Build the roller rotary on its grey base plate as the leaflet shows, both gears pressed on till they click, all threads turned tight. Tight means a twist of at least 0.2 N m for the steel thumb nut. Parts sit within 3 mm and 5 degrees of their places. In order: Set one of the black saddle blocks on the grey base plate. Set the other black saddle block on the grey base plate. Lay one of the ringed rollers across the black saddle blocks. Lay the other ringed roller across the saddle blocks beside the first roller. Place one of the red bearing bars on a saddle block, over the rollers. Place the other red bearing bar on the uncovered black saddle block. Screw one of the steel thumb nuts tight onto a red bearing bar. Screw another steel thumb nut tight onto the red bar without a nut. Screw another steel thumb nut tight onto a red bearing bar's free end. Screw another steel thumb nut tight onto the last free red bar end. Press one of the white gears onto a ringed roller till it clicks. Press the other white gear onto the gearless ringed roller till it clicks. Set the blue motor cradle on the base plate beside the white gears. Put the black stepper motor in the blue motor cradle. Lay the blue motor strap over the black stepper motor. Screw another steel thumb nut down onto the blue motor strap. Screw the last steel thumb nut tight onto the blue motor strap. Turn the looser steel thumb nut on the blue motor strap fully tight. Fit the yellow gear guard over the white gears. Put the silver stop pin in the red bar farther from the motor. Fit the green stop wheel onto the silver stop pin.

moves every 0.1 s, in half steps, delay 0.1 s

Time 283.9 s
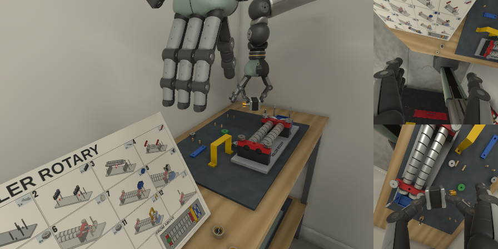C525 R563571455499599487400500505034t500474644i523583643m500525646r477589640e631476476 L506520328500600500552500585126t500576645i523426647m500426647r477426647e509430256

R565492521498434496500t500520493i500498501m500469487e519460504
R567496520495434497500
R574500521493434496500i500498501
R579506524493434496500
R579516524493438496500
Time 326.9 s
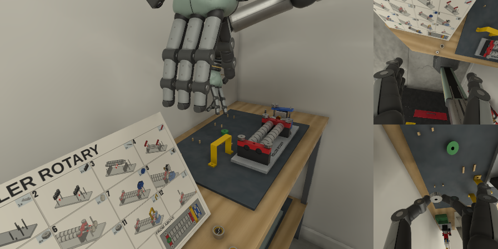C525 R518576462478595480576504435019t500482644i523587642m500518646r477582643e605479468 L506520328500600500552499585126t500576645i523426647m500426647r477426647e509430256

R625484499501432491500t500512496m500481493r500497501
R623494498500432493500
R623498498497432493500m500482493
R623500498494434494500e543476514
R623500498492436493500
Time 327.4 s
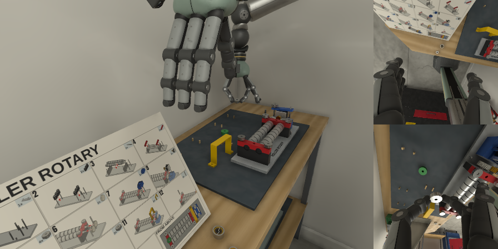C525 R552574461499596473600499492018t500482644i523587641m500518646r477578645e621472475 L507520328500600500552500585126t500576645i523426647m500426647r477426647e509430256

R623498498490438494500
R626500497489440495500
R624504496488444497500
R614508497487452499500
R603514497488462497500
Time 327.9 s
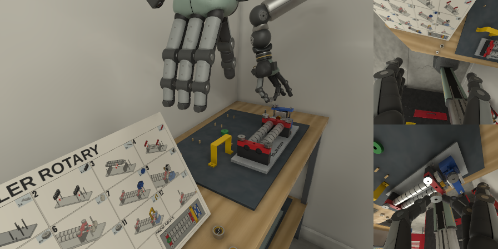C525 R582574461517594469591497542018t500482644i523588641m500518646r477578645e633469477 L506520328500600500552500585126t500576645i523426647m500426647r477426647e509430256

R575516496492476498500
R546516497497486498500t500508497m500487495
R520510498498494499500t500504499m500492498
Rr500501500
R501498498
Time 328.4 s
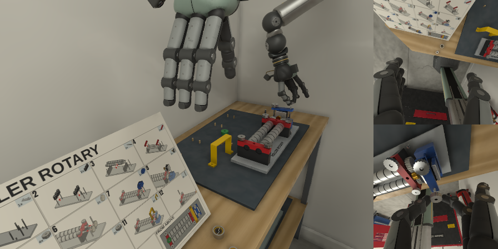C525 R599578460525591467580500560019t500482644i523588641m500518646r477578645e641470477 L507520328500600500552500585126t500576645i523426647m500426647r477426647e509430256

Rt500505498i500502498r500502499
hold
R501502494503500499500
R501504491506500501500
R500506493506500501500
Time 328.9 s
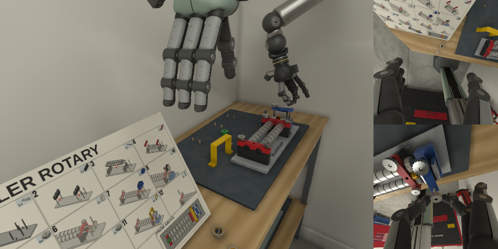C525 R599579460525591468580499560020t500481645i523585642m500519647r477580644e641470477 L507520328500600500552500585126t500576645i523426647m500426647r477426647e509430256

R500504496
R500504496
R501506498
R501508498
R503508499e487500502
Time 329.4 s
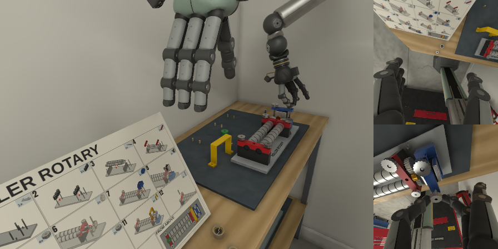C525 R599581459524592470580498560020t500481644i523585643m500519647r477580644e641471477 L507520328500600500552500585126t500576645i523426647m500426647r477426647e509430256

R501508498
R501508498
R502506497
hold
Rt500506498m500489496
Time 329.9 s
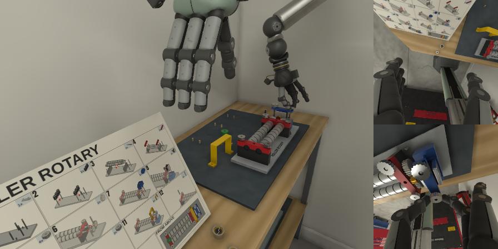C525 R599583459525592470580498560019t500481644i523585643m500518647r477580644e640471477 L507520328500600500552500585126t500576645i523426647m500426647r477426647e509430256

Rt500507497m500487495r500499501
Rt500508497i500505497m500486495
R501500498502500501500t500504499i500502499m500494498r500499500
R501500498507500504500t500500501i500499500m500501500r500500499
R503498499516500512500t500499500i500498501r500501499
R505498499526500523500t500499500m500501500
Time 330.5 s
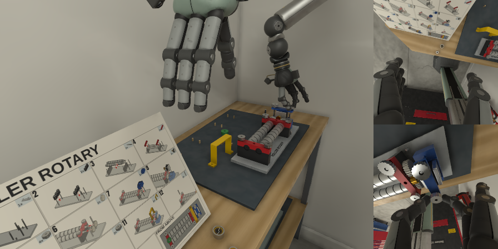C525 R599583459521595475580498560022t500481645i523584643m500520647r477579644e643471477 L506520328500600500552500585126t500576645i523426647m500426647r477426647e509430256

R501498503533500530500t500499499i500498502m500501500
R489498510537500532500t500498500i500500501m500502500r500503499
R488496500528500524500t500497500i500503498m500503500r500504498
R496496479i500508495m500502500r500508496
R507498462i500511492r500512493
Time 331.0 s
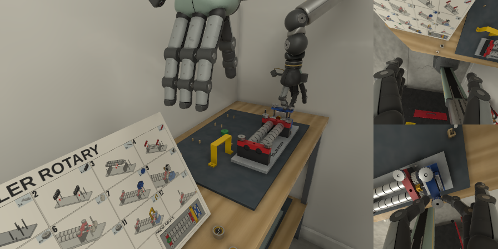C525 R597583460500600500580500560029t500478645i523587641m500524647r477584642e657471476 L507520328500600500552500585126t500576645i523426647m500426647r477426647e509430256

R515500453i500510493r500511493
R531500472i500507495m500494499r500508495
R550498507m500492498
R535498531i500503498m500497499r500504497
R499498537i500504497r500505496
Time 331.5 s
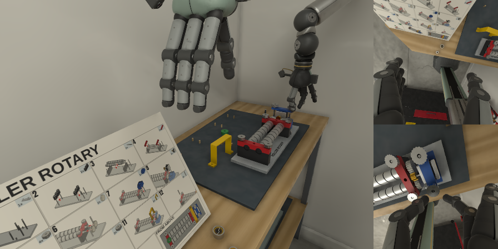C525 R605583457500600499580500560027t500477645i523597634m500521646r477596635e665471474 L507520328500600500552500585126t500576645i523426647m500426647r477426647e509430256

R473500540r500505496
R466500552503502499500i500503497
R463500534t500508498i500502498
R456500492t500509498
R472498462t500504499r500501499
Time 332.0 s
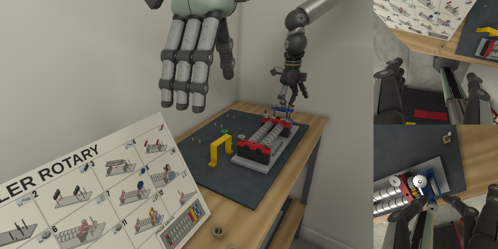C525 R597583465500600500580500560029t500475645i523601631m500521646r477601631e659471475 L506521328500600500552500585126t500576645i523426647m500426647r477426647e509430256

R508496456t500501500i500501499
R530496455
R533498450t500499501i500501499m500499500r500501499
R536500471m500493499
R546500509m500493499
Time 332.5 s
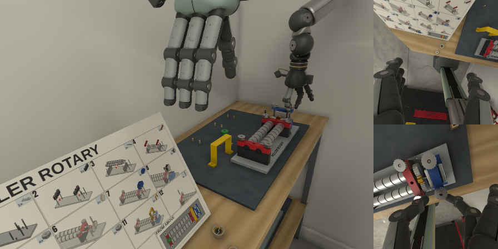C525 R601583454500600500580500560030t500477645i523602630m500524647r477602629e659472475 L507520328500600500552500585126t500576645i523426647m500426647r477426647e509430256

R531500533m500498500
R496498537
R473498540
R469498551t500503499
R466500533t500507498
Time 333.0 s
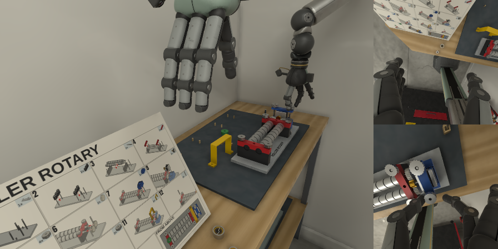C525 R600583464500600500580500560033t500471646i523602629m500522647r477602629e661472475 L506520327500600500552499585126t500576645i523426647m500426647r477426647e509430256

R457500490t500508498
R472498462t500503499
R506496455t500501500
R529496457t500499500
R533498450m500498499
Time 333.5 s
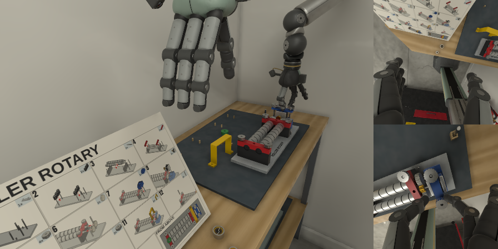C525 R597583458500600500580499560034t500477645i523602629m500528648r477602629e657473476 L506520328500600500552500585126t500576645i523426647m500426647r477426647e509430256

R538500469m500493498
R546498509m500493498
R530498535m500498500
R495500539
R473500540m500501500
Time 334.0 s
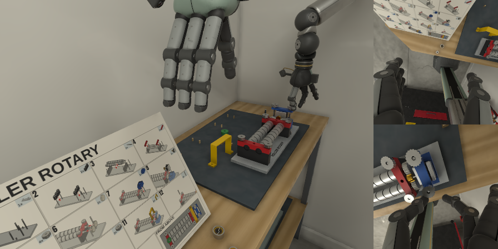C525 R605583458500600499580500560029t500475645i523602629m500521646r477602629e665472474 L507520328500600500552500585126t500576645i523426647m500426647r477426647e509430256

R470498550
R468500530t500508499e466492510
R458500488t500508499
R471498463t500503499
R507496458
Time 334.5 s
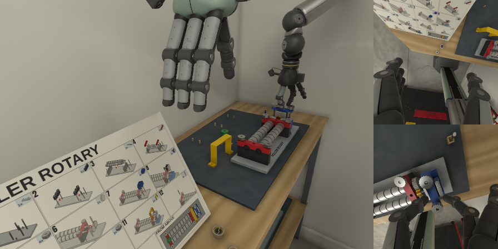C525 R594583462500600500580500559027t500477645i523602629m500522646r477602629e655472476 L506520329500600500552500585126t500576645i523426647m500426647r477426647e509430256

R529496457t500499500
R533498450
R538500469m500493499
R549498508m500492499
R533498534m500497500
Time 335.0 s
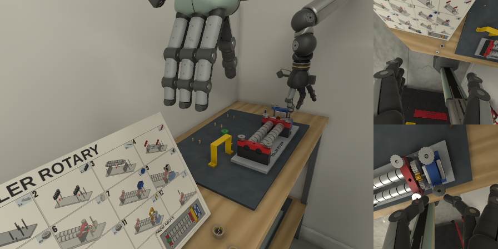C525 R604583455500600500580500560028t500477645i523602629m500522647r477602629e663472475 L507520328500600500552500585126t500576645i523426647m500426647r477426647e509430256

R495500539m500499500
R472500539m500501500
R466498552
R478500533t500507499
R487500494t500508498
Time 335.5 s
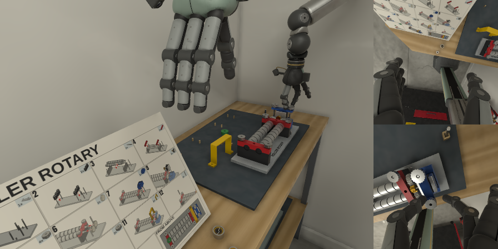C525 R600583465500600500580500560031t500473646i523602629m500522647r477602629e661472475 L506521328500600500552499585126t500576645i523426647m500426647r477426647e509430256

R498498468t500503499
R511494467t500501500
R512494477
Rt500499500
hold
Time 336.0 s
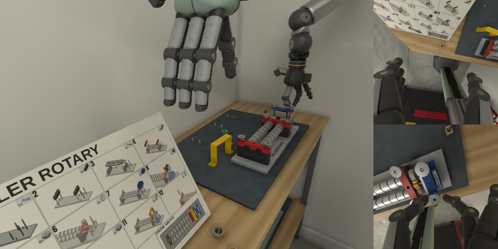C525 R600582459500600500580500559028t500476645i523602629m500522647r477602629e660473475 L507520328500600500552500585126t500576645i523426647m500426647r477426647e509430256

hold
hold
hold
hold
R502498497
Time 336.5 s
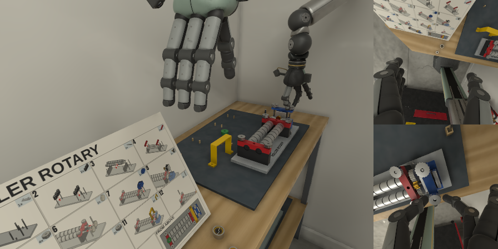C525 R600583460500600500580500559028t500476645i523602629m500522647r477602629e660473475 L507520328500600500552500585126t500576645i523426647m500426647r477426647e509430256

hold
hold
R498500499
R488500504
R481500507499500502500e478492505
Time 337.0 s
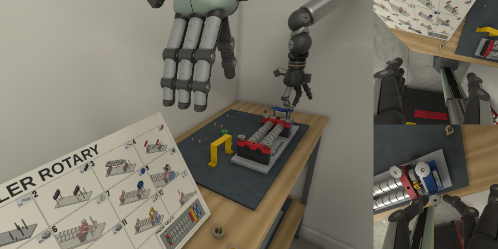C525 R599583460500600500580500559028t500476645i523602629m500522647r477602629e659473475 L507520328500600500552500585126t500576645i523426647m500426647r477426647e509430256

R486498492e479494504
R500498472
R514498457
R525498455m500495499
R538498483m500492498
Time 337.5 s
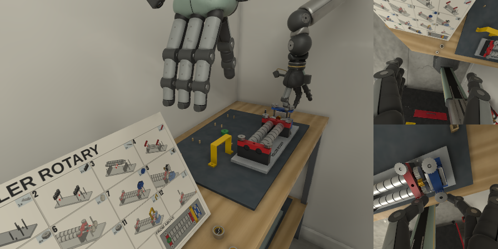C525 R599583455500600499580501560035t500476645i523602629m500528648r477602629e658472476 L507520328500600500552500585126t500576645i523426647m500426647r477426647e509430256

R546498521m500494499
R520498536m500499500
R484498537
R470498542
R468500546
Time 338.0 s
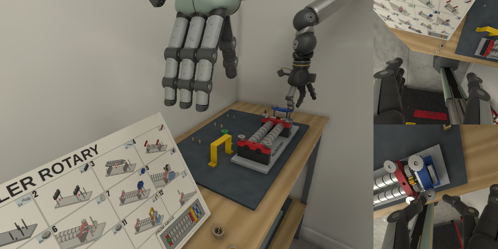C525 R602583460499600499580501560033t500471646i523602629m500521646r477602629e664472474 L507520328500600500552500585126t500576645i523426647m500426647r477426647e509430256

R463502515t500507499
R458500477
R485496458t500502500
R518496455
R532498454
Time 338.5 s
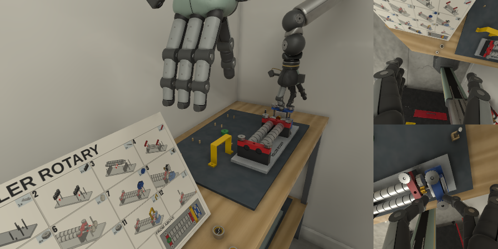C525 R595583460500600500580500559029t500477645i523602629m500523647r477602629e655473476 L506520328500600500552500585126t500576645i523426647m500426647r477426647e509430256

R536498452
R540498484m500491498
R546498521m500495499
R518500536m500499500
R483498539e481492505
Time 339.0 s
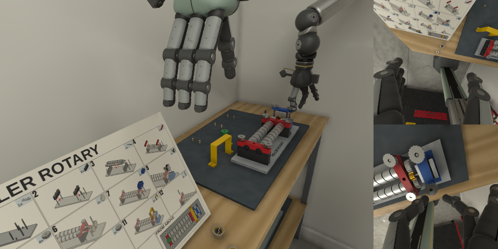C525 R605583458500600499580501559027t500476645i523602629m500521646r477602629e666473474 L507520328500600500552500585126t500576645i523426647m500426647r477426647e509430256

R468498541
R468500549
R464502513t500506499
R459500475
R487498457
